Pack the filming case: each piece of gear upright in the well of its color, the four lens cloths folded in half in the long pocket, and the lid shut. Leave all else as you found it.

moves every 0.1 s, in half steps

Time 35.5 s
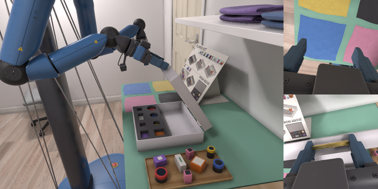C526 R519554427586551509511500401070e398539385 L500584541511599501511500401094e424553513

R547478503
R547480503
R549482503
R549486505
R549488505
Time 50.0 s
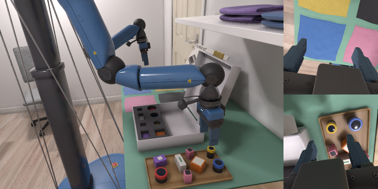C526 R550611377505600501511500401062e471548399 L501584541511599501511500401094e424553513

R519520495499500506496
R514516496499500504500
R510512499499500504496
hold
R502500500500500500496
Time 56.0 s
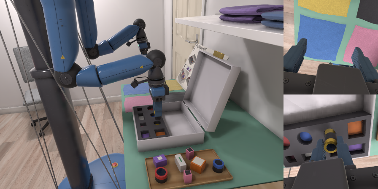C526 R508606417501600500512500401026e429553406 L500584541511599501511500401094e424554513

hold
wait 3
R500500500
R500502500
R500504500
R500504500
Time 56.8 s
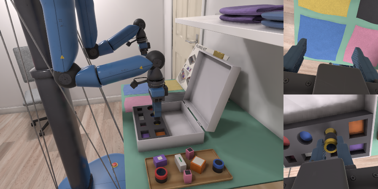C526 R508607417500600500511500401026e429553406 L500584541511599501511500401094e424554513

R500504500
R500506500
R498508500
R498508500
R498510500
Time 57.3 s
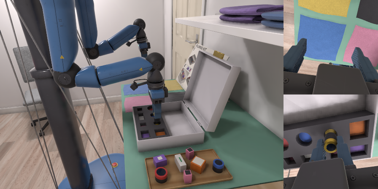C526 R508609417501600500511500401026e428553406 L500584541511599501511500401094e424554513

R500510500
R500510500
R500510500
R500510498
R500510498
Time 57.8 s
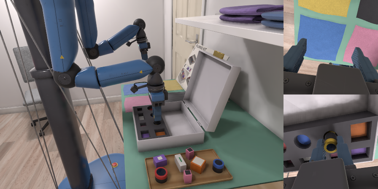C526 R508612417501600500512500401026e428553406 L500584541511599501511500401094e424554513

R500510500
R500510500
R500510500
R500508500
R500508500
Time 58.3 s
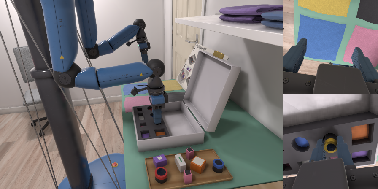C526 R508615417500600500512500401026e428553406 L500584541511599501511500401094e424554513

R500508500
R500508500
R500500500
hold
R500500500
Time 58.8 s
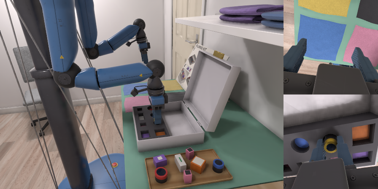C526 R508616417501600500512500401026e428553406 L500585541511599501511500401094e424554513

hold
hold
hold
R500500500500500500521
hold
hold
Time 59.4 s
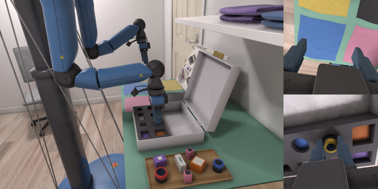C526 R508616417501600500511500401035e428553406 L500584541511599501511500401094e424554513

hold
hold
hold
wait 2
R498492500
R500482500
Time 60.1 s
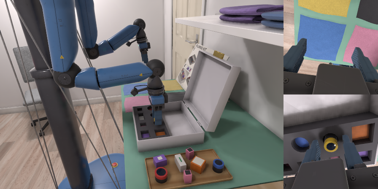C526 R508614417501600500511500401047e428553406 L500584541511599501511500401094e424554513

R503472495
R508466489
R522468474
R538476456
R550488442
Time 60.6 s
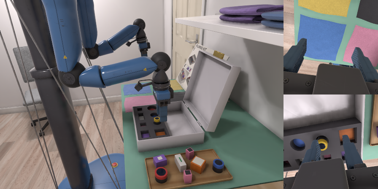C526 R514607409501600500512500401047e432553407 L500584541511599501511500401094e424554513

R555500433
R558504429
R560502426500502500500
R558502427
R558502429498500500500
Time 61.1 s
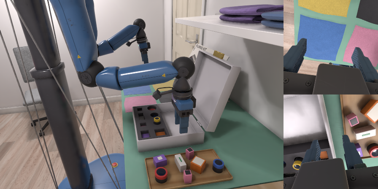C526 R530608390500600501511501401047e450553406 L500584541511599501511500401094e424553513

R560502428
R560504428
R558504429
R556506431
R548518442
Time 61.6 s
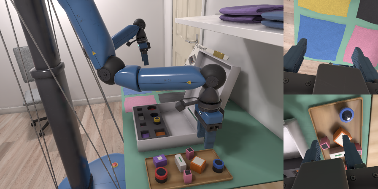C526 R545609372500600500511500401047e469549398 L500584541511599501511500401094e424553513

R539530452
R529530463
R522524474
R515518481
R510512488
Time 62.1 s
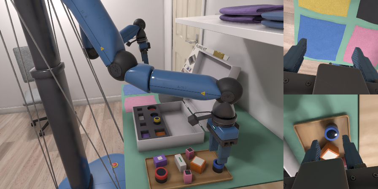C526 R553617362500600500511500401047e480544392 L500584541511599501511500401094e424553513

R505506495
hold
hold
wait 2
R500504500
R500510500
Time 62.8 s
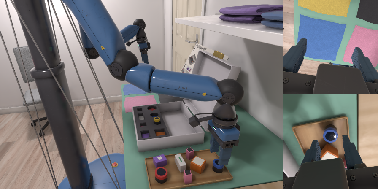C526 R553618362500600500511500401047e480543391 L500584541511599501511500401094e424553513

R500518500
R500524500
R500526500
R500524500
R500518500
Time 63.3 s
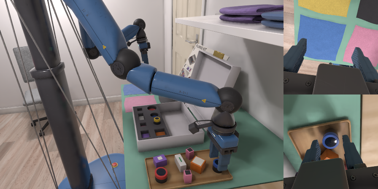C526 R553624362500600500511500401047e482542391 L500584541511599501511500401094e424554513

R500512500
R500506500
hold
hold
R500500500500502500496
hold
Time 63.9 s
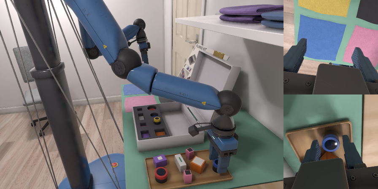C526 R553626362500600500510500401047e483542391 L500584541511599501511500401094e424554513

hold
hold
hold
R500498500500500500496
hold
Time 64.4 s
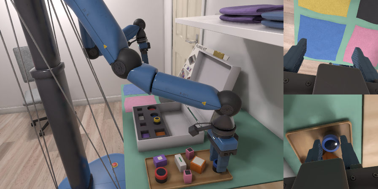C526 R553626362500600500510500401039e483542390 L500584541511599501511500401094e424554513

R500500500500500500496
hold
R500500500500500500496
hold
R500498500500500500496
hold
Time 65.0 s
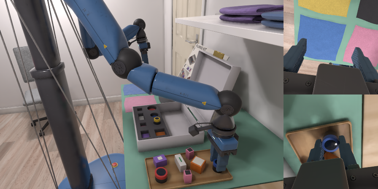C526 R553626362500600500510500401033e483542390 L500584541511599501511500401094e424554513

hold
R498500500
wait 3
R500492500
R500486500
R500482500
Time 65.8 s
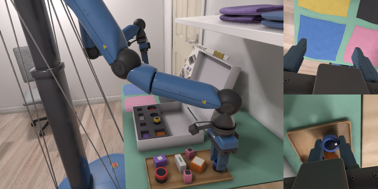C526 R553625362500600500510500401033e482542391 L500584541511599501511500401094e424553513

R500476500
R498466500
R498458502
R497452507
R490448516
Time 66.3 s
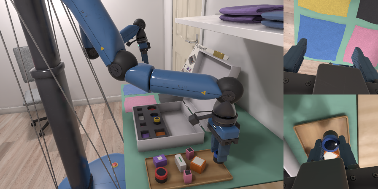C526 R553615362500600500510500401033e479544392 L500584541510599501511500401094e424553513

R480448531
R470452545
R462466556
R457480565
R454492570
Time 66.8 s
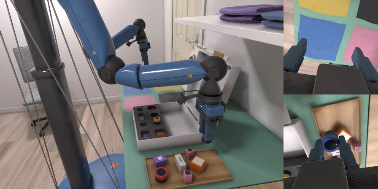C526 R544604375500600500510500401033e468549399 L500584541510599501511500401094e424554513

R454498570
R454500570
R454500570
R454500570
R454500570
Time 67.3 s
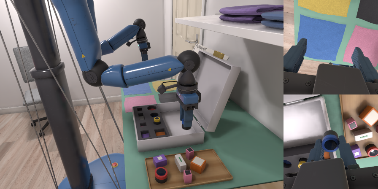C526 R532603395500600499510499400033e453553406 L500584541510599501511500401094e424554513

R454500570
R454500570
R454500568
R456500567
R458500567
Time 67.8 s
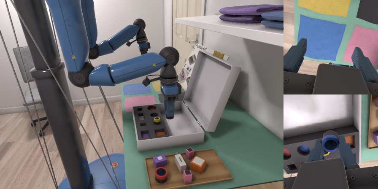C526 R519603414500600499510499400033e439554407 L500584541510599501511500401094e424554513

R459500565
R460502559
R465504552
R472510543
R479516534
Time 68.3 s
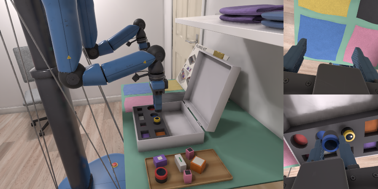C526 R509604428500600500510499401033e433553405 L500584541511599501511500401094e424553513

R485518524
R491516518
R492514511
R493510507
R497506505
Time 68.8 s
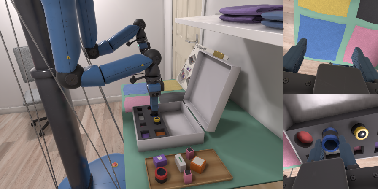C526 R506609434500600500510500400033e432553404 L500584541511599501511500401094e424554513

hold
hold
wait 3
R498502500500498500500
R498504500
R498506500
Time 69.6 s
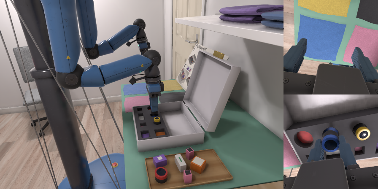C526 R506610434500600500511500401033e432553403 L500584541511599501511500401094e424554513

R498506498
R498508498
R500510500
R500510500
R500510500
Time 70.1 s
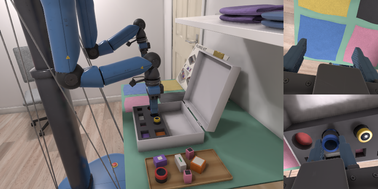C526 R505612434500600500511500401033e431553403 L500584541511599501511500401094e424554513

R500510500
R500510500
R500510500
R500510500
R500510500
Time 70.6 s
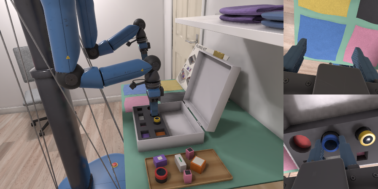C526 R505615434500600500511500401033e431553403 L500584541511599501511500401094e424554513

R500508500
R500506500
R498506500
R500500500
hold
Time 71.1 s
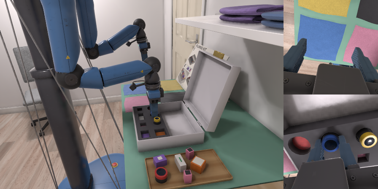C526 R505616434500600500511500401033e431553403 L500584541511599501511500401094e424553513

R500500500
hold
hold
hold
R500500500500500500515
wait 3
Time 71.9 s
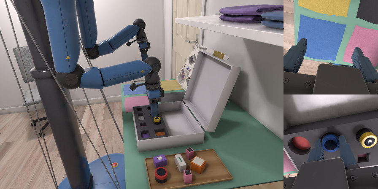C526 R505617434500600500511500401039e431553403 L500584541511599501511500401094e424554513

hold
hold
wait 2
R498492500
R498482500
R499474496
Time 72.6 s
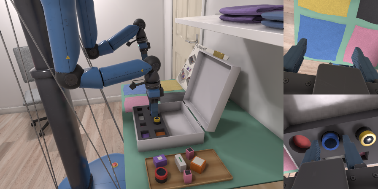C526 R505615434500600500511500401048e431553403 L500584541511599501511500401094e424554513

R500468490
R502466471
R500470449
R504482431
R508492418500498500505
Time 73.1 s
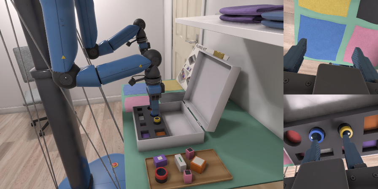C526 R505607425500600500511500401048e428553404 L500584541511599501511500401094e424554513

R509496412
R508500408498500500500
R510502405
R510500407
R508500406
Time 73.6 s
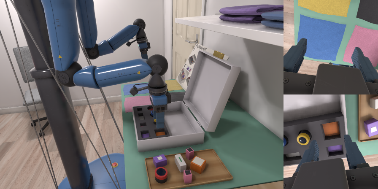C526 R508607398500600501511501401053e429553409 L500584541511599501511500401094e424554513

R506502404
R498506407
R490508408
R487512411
R487518415
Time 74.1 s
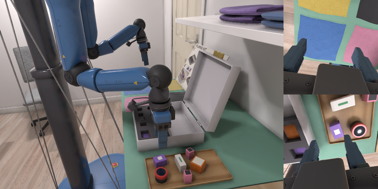C526 R507608375500600501511501401053e436553410 L500584541511599501511500401094e424554513

R493526426
R497532442
R499532456
R501524467
R501516478
